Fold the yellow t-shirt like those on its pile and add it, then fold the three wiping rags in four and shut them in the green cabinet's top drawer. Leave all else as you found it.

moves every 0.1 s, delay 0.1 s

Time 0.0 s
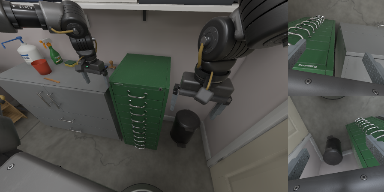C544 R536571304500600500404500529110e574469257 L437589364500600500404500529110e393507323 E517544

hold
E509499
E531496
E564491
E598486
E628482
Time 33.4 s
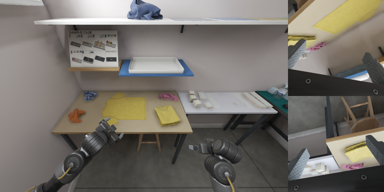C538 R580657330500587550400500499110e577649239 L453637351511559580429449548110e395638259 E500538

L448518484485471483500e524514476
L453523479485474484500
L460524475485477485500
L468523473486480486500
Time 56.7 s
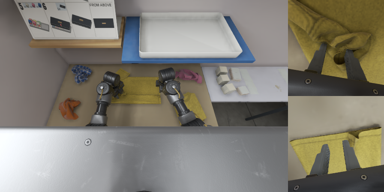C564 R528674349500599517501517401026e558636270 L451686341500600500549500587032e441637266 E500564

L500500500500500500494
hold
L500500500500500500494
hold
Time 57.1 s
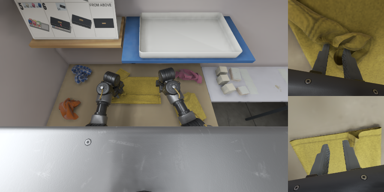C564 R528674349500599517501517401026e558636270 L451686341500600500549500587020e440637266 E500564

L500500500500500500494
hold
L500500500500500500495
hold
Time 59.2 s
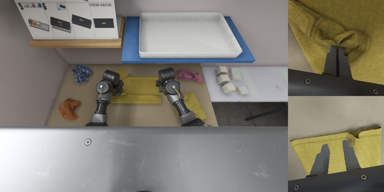C564 R528674349500599517501517401026e558636270 L451684343500600500549500587002e441637267 E500564

L498491508
L497492510501499500500
L496494512503497500500
L496496514504496500500
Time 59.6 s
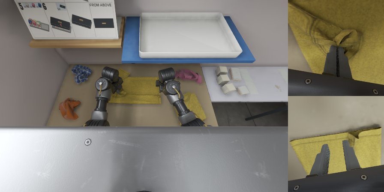C564 R528674349500599517501517401026e558636270 L450680347500600500549500587002e441635271 E500564

L496497514504496500500
L496497514503497500500
L495497514503497500500
L495496514504497500500
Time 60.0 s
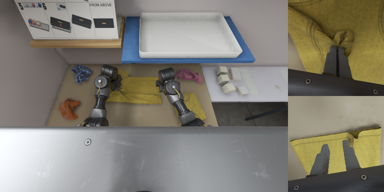C564 R528674349500599517501517401026e558636270 L448679352500600505545496589002e439634274 E500564

L495496514504497500500
hold
L499499504501499500500
hold
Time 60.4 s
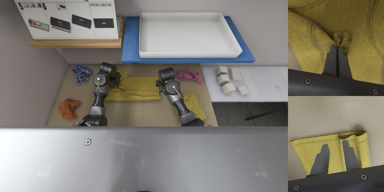C564 R528674349500599517501517401026e558636270 L447677356500600509542492590002e438634276 E500564

hold
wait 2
R499501499500500500512
R497506498496500500500
R495512496491500500500
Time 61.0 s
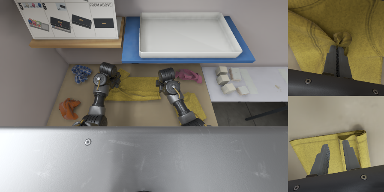C564 R528675349500599516500516401038e558636270 L447677356500600509542492591002e438634276 E500564

R493515495487500500500
R492515495487500500500
R495514496491500500500
R497514498
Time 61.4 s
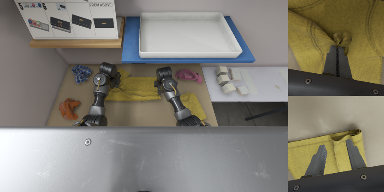C564 R525680347500600501501501400038e552634274 L447678356500600509542492591002e438634275 E500564

R500513499
R499512500
R499512500
R499512500
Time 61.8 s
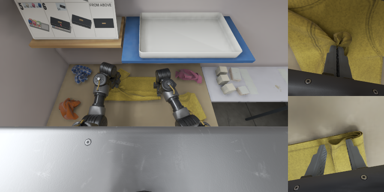C564 R525685347500600500501500400038e551634274 L447677356500600509542492591002e438634276 E500564

R499508500
hold
R500500500
hold
hold
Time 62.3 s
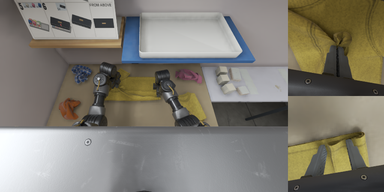C564 R525687347500600500500500400038e551634274 L447677356500600509542492591002e438634276 E500564

R500500500500500500462
hold
hold
hold
hold
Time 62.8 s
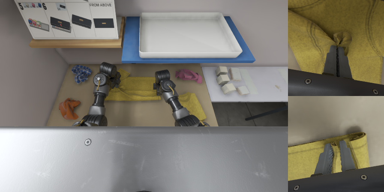C564 R525687347500600500500500400003e551634274 L447677356500600509542492591002e438634276 E500564

hold
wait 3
R500495496 L500497495500498500500
R500490492501500500500 L500494489500496500500
R500485487502500500500 L500491483501495499500
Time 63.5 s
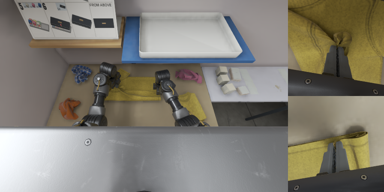C564 R525687347500600500500500400003e551634274 L447677356500600509541492591002e438634275 E500564

R501483484503500500500 L500489480502494499500
R501482483505500500500 L500489477504493499500
R501482482507500500500e520507483 L500489476506493500500e493510470
R500481481509500500500e525507482 L499489475508492500500
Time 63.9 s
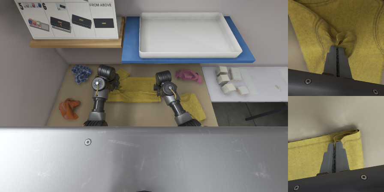C564 R525681341500600504500504400003e554636268 L447674349500599511534489593002e439637268 E500564

R500481479510500500500e528506481 L499489473509492499500
R500482478510500500500 L499490471509491498500
R500484477510500500500 L500492469508491498500
R501486476508500500500 L500494469506490498500
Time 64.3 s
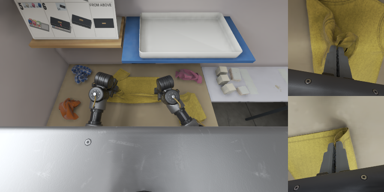C564 R525674334500599516500516401003e564639261 L447670339499597522524479595002e435640254 E500564

R501490476505500500500 L500497469504490497500
R500497476501500500500 L499503469500490497500
R500505476497500500500 L499508468496491497500
R500511476494500500500 L499513468492491498500
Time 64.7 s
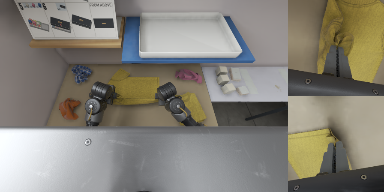C564 R525670325500597524500524403003e574639257 L447668328499596528511472595002e430641241 E500564

R501514477492500500500 L499516469490491498500
R501517477490500500500 L500518471489491498500
R501519478489500500500 L500519472488491498500
R500519479490500500500 L500518473489491499500
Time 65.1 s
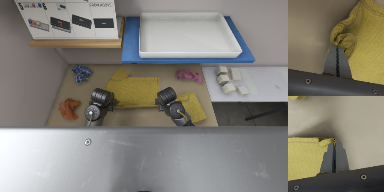C564 R525674316500599515500515401003e573640250 L446674316499599517499483599002e432641234 E500564

R500519481492500499500 L499518474490492499500
R500518483494500499500 L499517477492493499500
R500517484495500500500 L500516479494494499500
R501516486 L500515482496494500500
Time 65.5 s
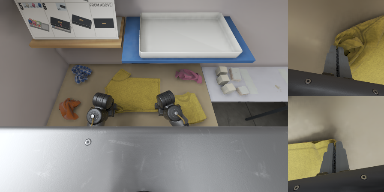C564 R525682308501600503500503400003e569641244 L446681305500600503487497599002e434641228 E500564

R500514488498500500500 L500513485498495500500
R500509492 L500509490
R500504497 L500504495499499500500
hold
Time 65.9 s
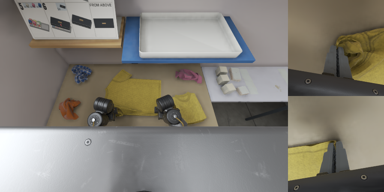C564 R525687304500600500500500400003e569641241 L446685300500600500482500598002e433640224 E500564

hold
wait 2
L500500499500500500528
L500500498
L502501495
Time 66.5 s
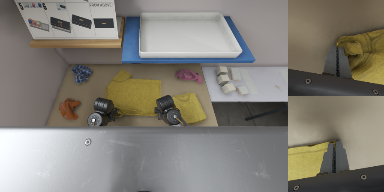C564 R525687304500600500500500400003e569641241 L446686300500600500482500598002e433640224 E500564

L504502491
L505503489
L505503488
L506502487
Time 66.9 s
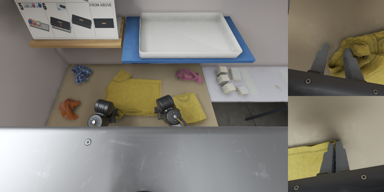C564 R525687304500600500500500400003e569641241 L447686297500600500482500598030e432640222 E500564

L508501485
L509500484
L508499484
L508499483
